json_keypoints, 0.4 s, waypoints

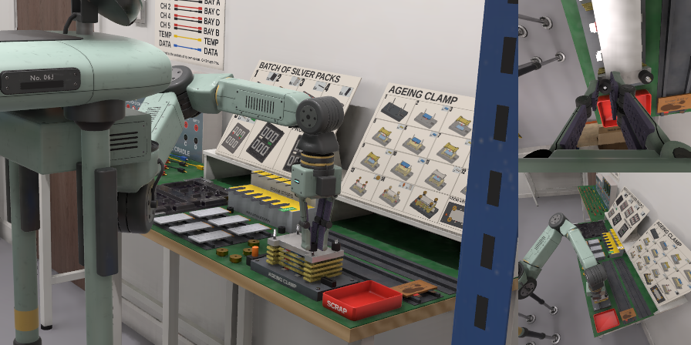R 568 -144 908, 0 0 -100, 98 -22 0, 16. Base. Camera -547 -1298 1424, 63 74 -23, 77 -64 4
{"arm": {"points": [567.9, -144.4, 1027.6, 550.3, -140.4, 907.6, 585.2, -148.3, 907.6]}, "base": [0.0, 0.0, 0.000]}

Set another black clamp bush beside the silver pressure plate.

{"arm": {"points": [567.9, -144.1, 1018.0, 552.3, -140.7, 898.0, 583.5, -147.7, 898.0]}, "base": [-0.2, 0.2, 0.000]}
